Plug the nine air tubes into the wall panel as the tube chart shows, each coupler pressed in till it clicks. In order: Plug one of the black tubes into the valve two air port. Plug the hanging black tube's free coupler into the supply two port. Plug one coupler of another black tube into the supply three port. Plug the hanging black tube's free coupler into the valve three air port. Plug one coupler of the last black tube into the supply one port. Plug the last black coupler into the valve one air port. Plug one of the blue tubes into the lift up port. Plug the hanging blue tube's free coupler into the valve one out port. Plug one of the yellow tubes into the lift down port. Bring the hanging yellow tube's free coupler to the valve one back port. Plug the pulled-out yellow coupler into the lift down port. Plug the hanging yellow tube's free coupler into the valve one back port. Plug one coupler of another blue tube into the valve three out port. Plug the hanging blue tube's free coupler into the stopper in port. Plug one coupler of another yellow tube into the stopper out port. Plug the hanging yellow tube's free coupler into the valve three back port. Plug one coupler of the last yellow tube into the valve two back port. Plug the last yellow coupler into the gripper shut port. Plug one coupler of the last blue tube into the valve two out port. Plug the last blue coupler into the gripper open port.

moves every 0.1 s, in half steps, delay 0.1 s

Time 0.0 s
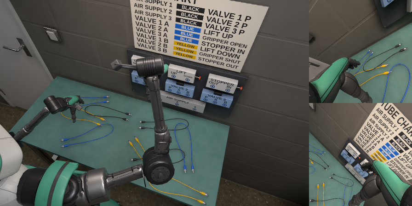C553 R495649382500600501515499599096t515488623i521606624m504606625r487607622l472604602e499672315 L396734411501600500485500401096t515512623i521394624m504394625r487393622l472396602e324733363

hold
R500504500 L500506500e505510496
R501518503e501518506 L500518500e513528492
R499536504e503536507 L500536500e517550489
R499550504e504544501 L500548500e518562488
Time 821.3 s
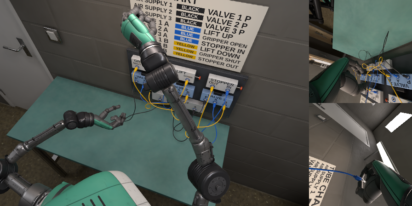C553 R490584391528488595407471523001t517535606i518557608m506545563r490543556l478541551e535658300 L457706390574497567458419542028t515475624i524431625m506432625r490460566l479461559e346706322

R493468467508502498500
R495478478506502499500
R499488490
R499496497t502509496i502492495
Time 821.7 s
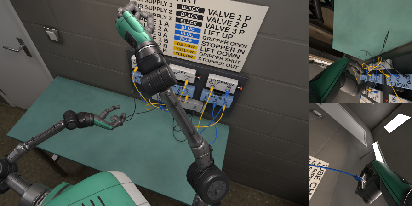C553 R489576385529483594407471524001t517535606i518557608m506545563r490543556l478541551e533655297 L457706390574497567458419542028t515475624i524431625m506432625r490460566l479461559e346706322

hold
hold
hold
hold
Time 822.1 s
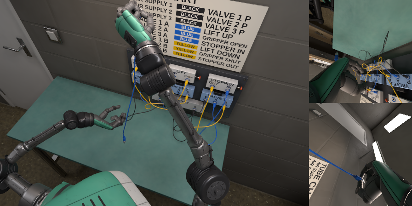C553 R489576385530483594407471524001t518535606i519557607m506545563r490543556l478541551e533655297 L457706390574497567458419542028t515475624i524431625m506432625r490460566l479461559e346706322

hold
hold
hold
hold
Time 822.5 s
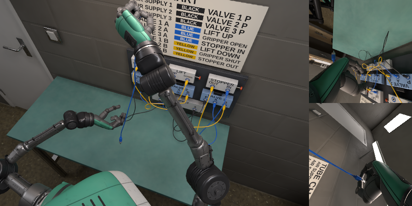C553 R489576385530483594407471524001t518535606i519557607m506545563r490543556l478541551e533655297 L457706390574497567458419542028t515475624i524431625m506432625r490460566l479461559e346706322

hold
hold
hold
hold
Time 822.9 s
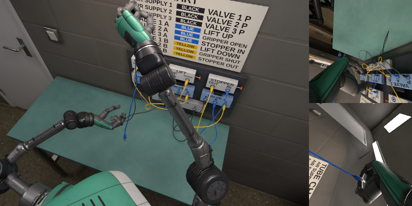C553 R489576385530483594407471524001t518535606i519557607m506545563r490543556l478541551e533655297 L457706390574497567458419542028t515475624i524431625m506432625r490460566l479461559e346706322

hold
hold
hold
hold
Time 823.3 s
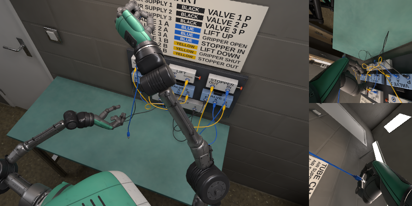C553 R489576385530483594407471524001t518535606i519557607m506545563r490543556l478541551e533655297 L457706390574497567458419542028t515475624i524431625m506432625r490460566l479461559e346706322

hold
hold
hold
hold
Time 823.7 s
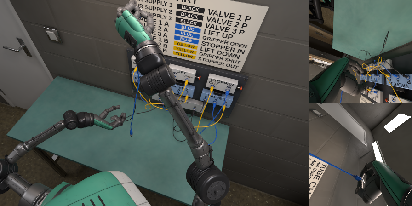C553 R489576385530483594407471524001t518535606i519557607m506545563r490543556l478541551e533655297 L457706390574497567458419542028t515475624i524431625m506432625r490460566l479461559e346706322

hold
hold
hold
hold
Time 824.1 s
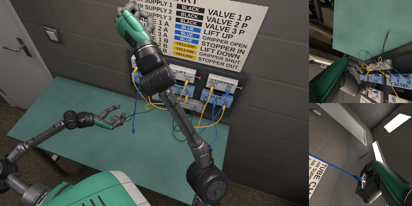C553 R489576385530483594407471524001t518535606i519557607m506545563r490543556l478541551e533655297 L457706390574497567458419542028t515475624i524431625m506432625r490460566l479461559e346706322

hold
hold
hold
hold
